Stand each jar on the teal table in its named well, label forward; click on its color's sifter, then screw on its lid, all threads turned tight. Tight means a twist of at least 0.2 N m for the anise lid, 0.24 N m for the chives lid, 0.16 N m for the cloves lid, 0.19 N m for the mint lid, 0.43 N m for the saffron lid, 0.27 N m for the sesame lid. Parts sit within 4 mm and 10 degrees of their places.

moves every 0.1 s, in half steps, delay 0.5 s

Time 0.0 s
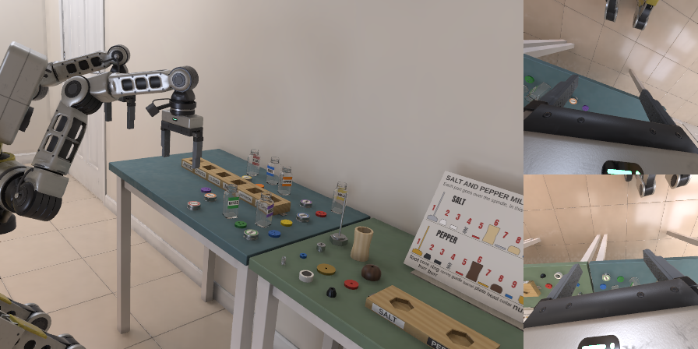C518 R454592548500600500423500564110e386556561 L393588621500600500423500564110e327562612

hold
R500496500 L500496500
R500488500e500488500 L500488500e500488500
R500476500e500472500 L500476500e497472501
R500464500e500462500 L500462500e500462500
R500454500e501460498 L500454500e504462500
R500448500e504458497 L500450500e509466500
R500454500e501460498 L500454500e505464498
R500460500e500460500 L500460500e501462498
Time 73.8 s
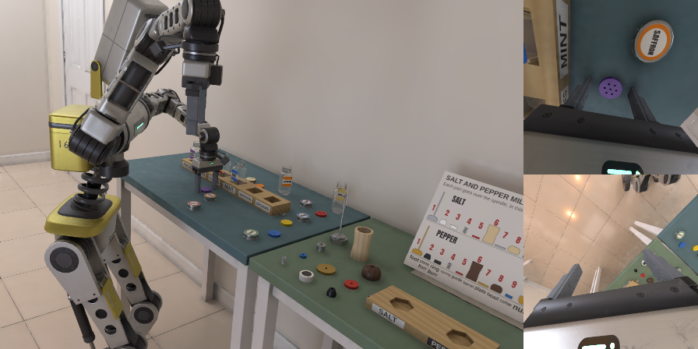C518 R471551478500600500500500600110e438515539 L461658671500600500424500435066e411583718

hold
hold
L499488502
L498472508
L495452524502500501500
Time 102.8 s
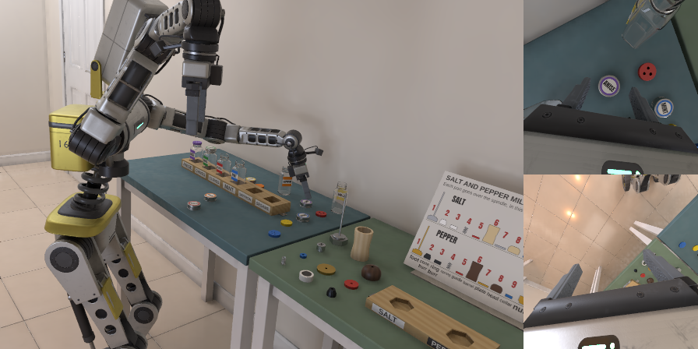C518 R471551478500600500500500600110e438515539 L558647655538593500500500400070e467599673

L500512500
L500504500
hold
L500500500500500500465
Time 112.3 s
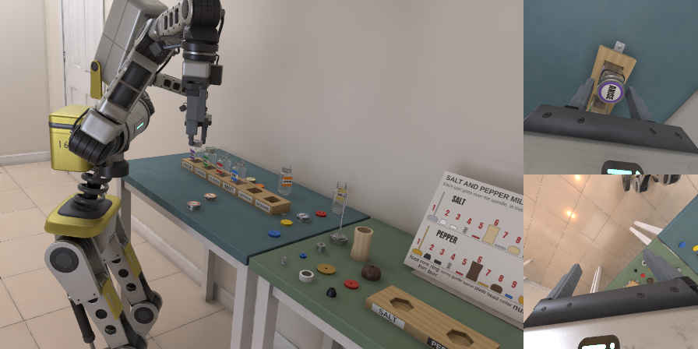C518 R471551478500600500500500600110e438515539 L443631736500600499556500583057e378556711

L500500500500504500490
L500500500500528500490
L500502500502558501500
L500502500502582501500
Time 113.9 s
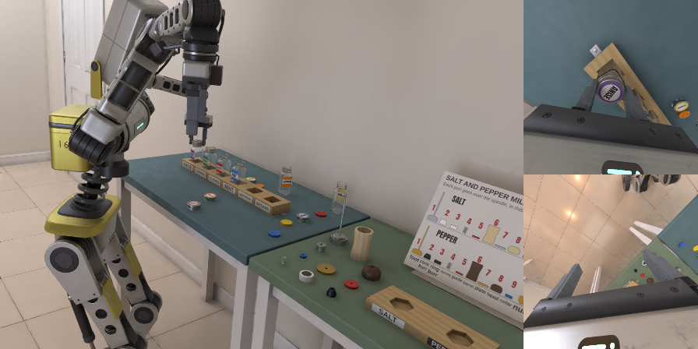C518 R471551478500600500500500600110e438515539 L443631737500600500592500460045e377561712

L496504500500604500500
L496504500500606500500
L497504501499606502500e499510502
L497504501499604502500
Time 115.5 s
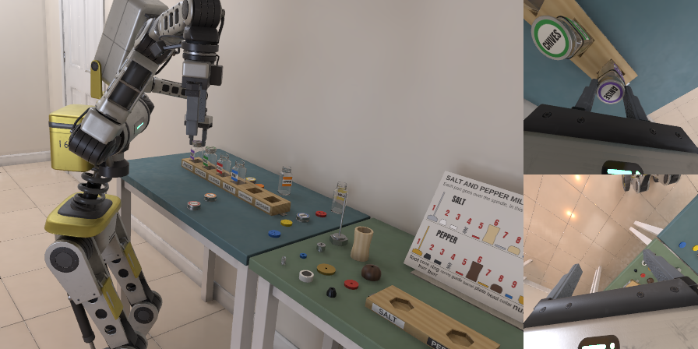C518 R471551478500600500500500600110e438515539 L443631736501600500411501546045e375567712

hold
hold
hold
hold
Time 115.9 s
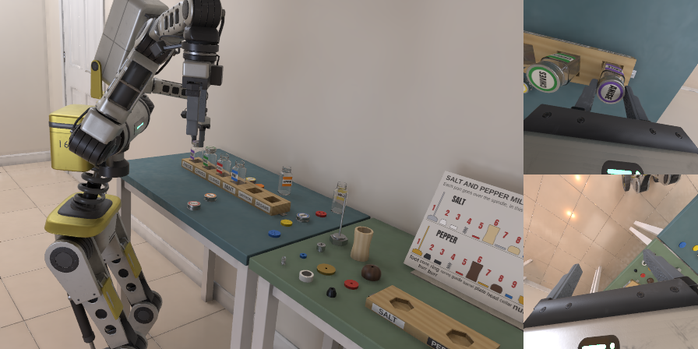C518 R472551478500600500500500600110e438515539 L443632736500600500440500580046e376567713

L497502501500486500500
L497502501500472500518
L497502501499478502500
hold
L501498498500498500500
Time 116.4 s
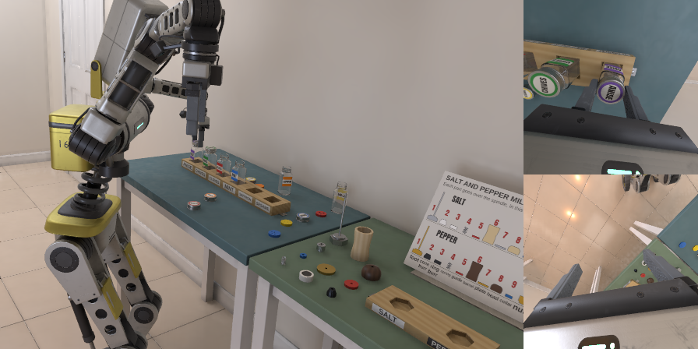C518 R471551478500600500500500600110e438515539 L443632736500600500443500582045e376567713

hold
L500490500
L499476502e494508499
L500458500500496500500e496502498
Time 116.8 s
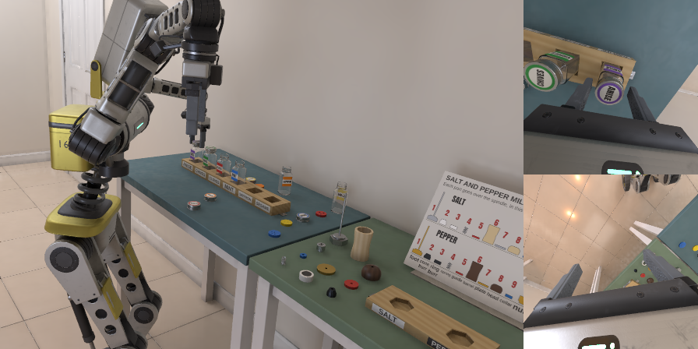C518 R471551478500600500500500600110e438515539 L443632737500600500433500574063e376566713

L502448501500492500500e498498499
L500460500500490500500
L500476500500490500500
L500490500500494500500
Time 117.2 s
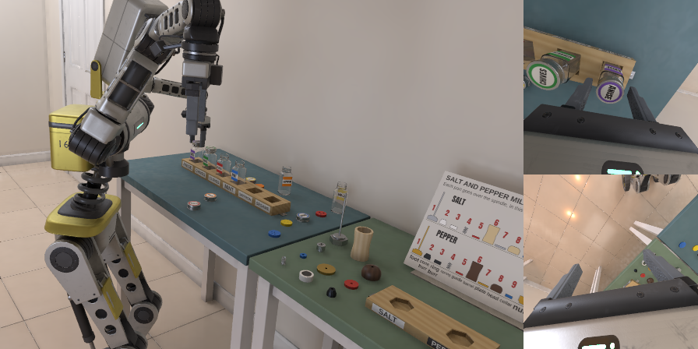C518 R471551478500600500500500600110e438515539 L443629736500600500432500574063e375567712

hold
hold
B500500502
B501500508
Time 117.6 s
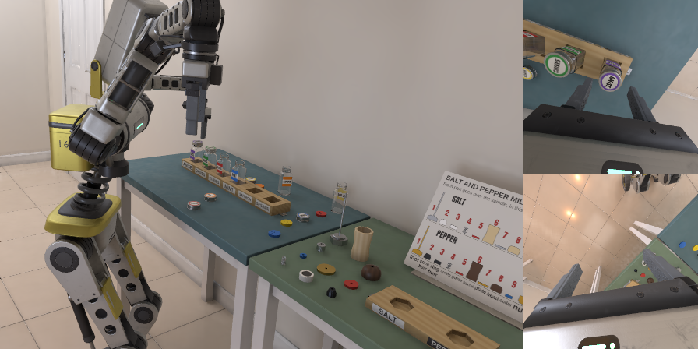C518 R471551478500600500500500600110e438515539 L443620736500600500427500569063e375566712

B502500518
B503500527
R502500501 L499500502 B503500536
L497500501500498500500 B504500544
R501500503 B505500552
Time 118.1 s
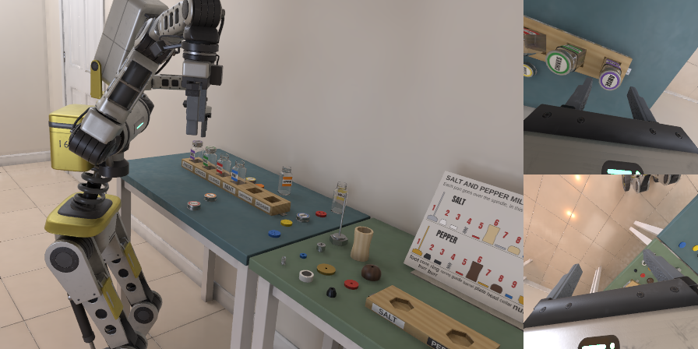C518 R472551478500600500500500600110e439515540 L442620737500600500426500568063e374566712

B506500559
B507501564
B507501569
B507501573
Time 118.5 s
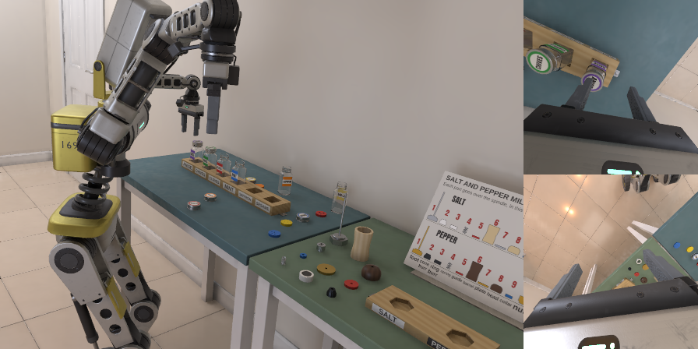C518 R483551487500600500490500600110e445515545 L429620741500600500420500561063e362566710

L497500501 B508500576
R500500500 B508500578
B508500579
B508501579
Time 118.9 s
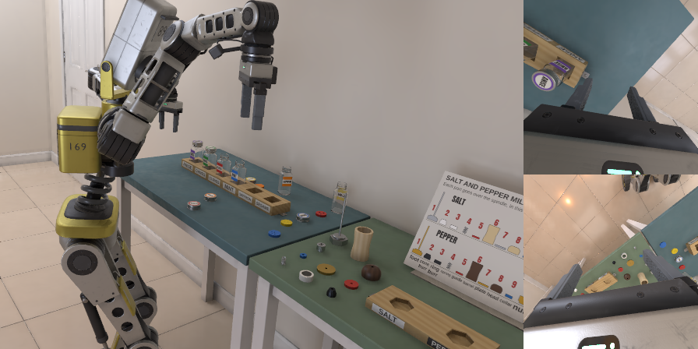C518 R503551507500600500472500596110e456515558 L403620746500600500410500544063e341566702

B508501578
B507501575
B507500571
B507500566
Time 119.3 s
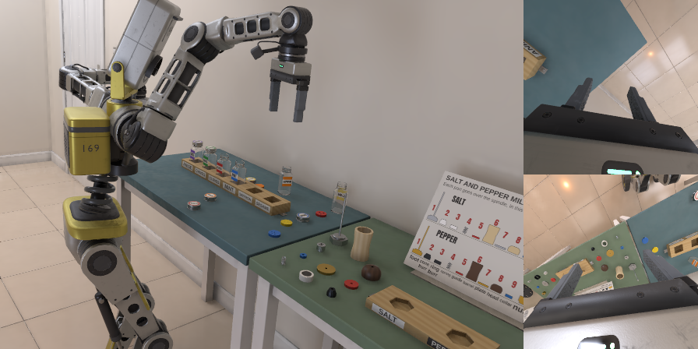C518 R523551536500600500450500587110e465515575 L368620745500600500402500521063e319566688

B506500561
L502500501 B505501555
B505501547
B504500539
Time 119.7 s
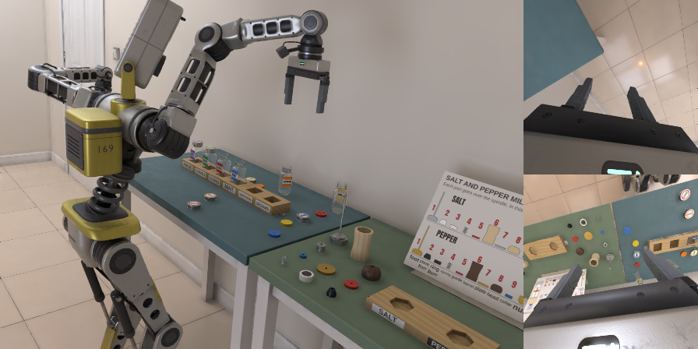C518 R535551570500600500431500572110e469515593 L335620736500600500400500498063e301566669

R501500498 L502500501 B503500531
B502500522
L502500501 B501500513
R501500498
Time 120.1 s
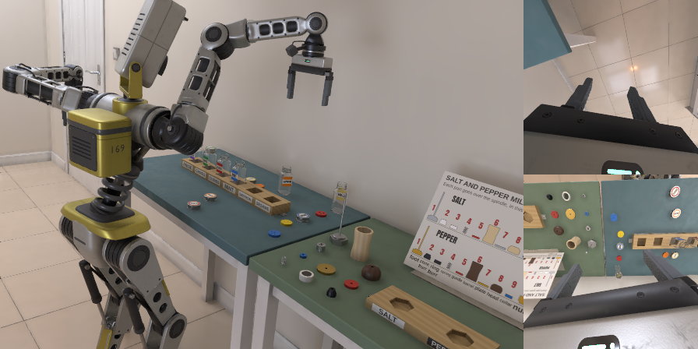C518 R538551597500600500419500558110e469515607 L311620724500600500402500479063e291566653

hold
hold
hold
hold
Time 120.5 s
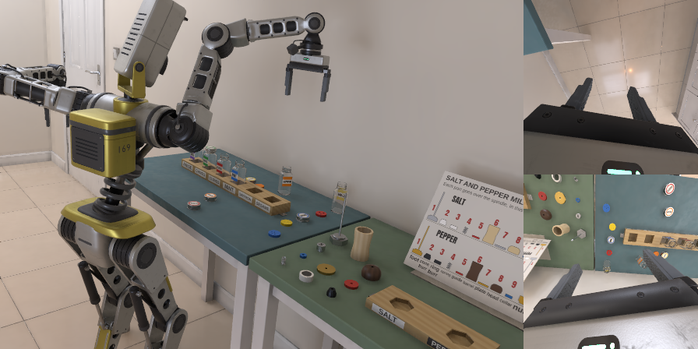C518 R538551610500600500414500551110e468515613 L301620717500600500404500471063e287566646

hold
R501500498
R504502497498498499500
R505504494499496497500
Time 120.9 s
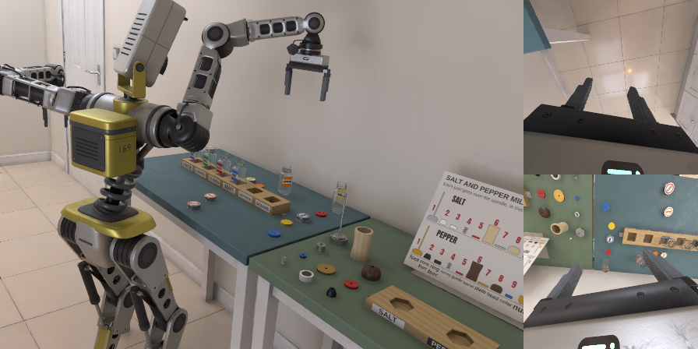C518 R538551610500600500414500551110e469515613 L301620717500600500404500471063e287566646

R506504492499494497500e503504508
R509504491497494496500e504508513
R510506489497494496500e504508511
R511508488497492496500e504508511
R513508484496490496500e505508512
R515506483495488493500e504510513
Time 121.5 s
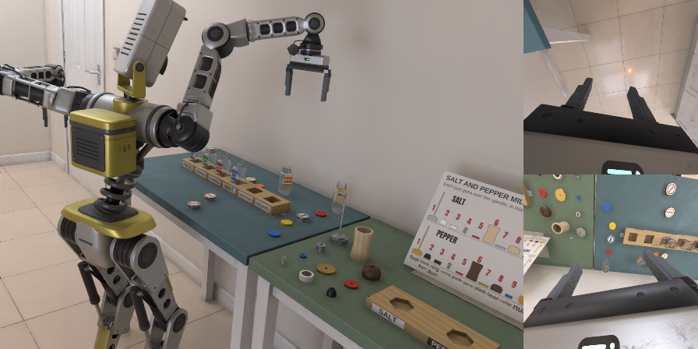C518 R539551609501600500413501549110e469515613 L301620717500600500404500471063e287566646

R516506481495486493500e505512516
R516506477493486492500e505512516
R518506473491484491500e504514518
R516504472489482490500e506516519
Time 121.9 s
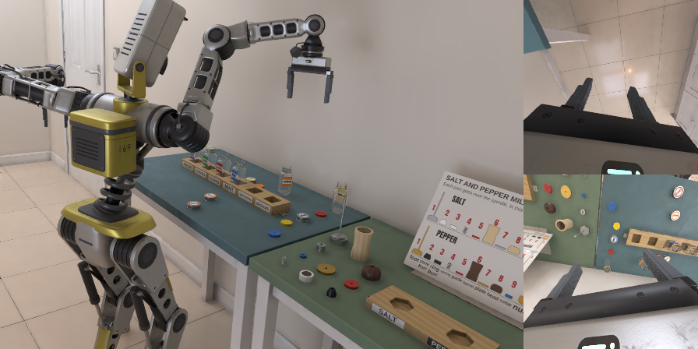C518 R541553607504600498410505544110e470517616 L301620717500600500404500471063e287566646

R517502471489482490500e507516521
R518500469488480489500e509518522
R518496464483478489500e507520521
R516492463481478488500e507522521
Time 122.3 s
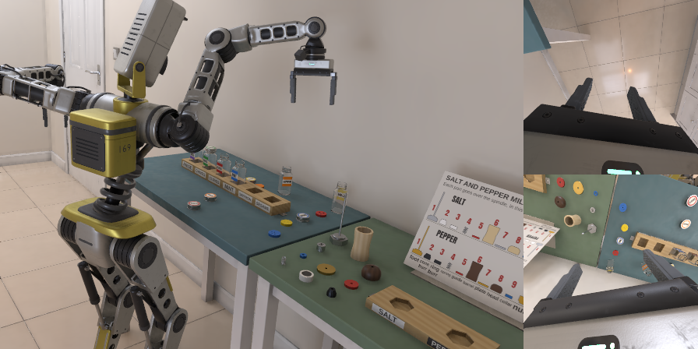C518 R545554602510599493407512534110e471520619 L301620717500600500404500471063e287566646

R514490462479478489500e508524524
R513486462477476488500e507526526
R513480462472474488500e507528526
R509474460468472488500e507530526
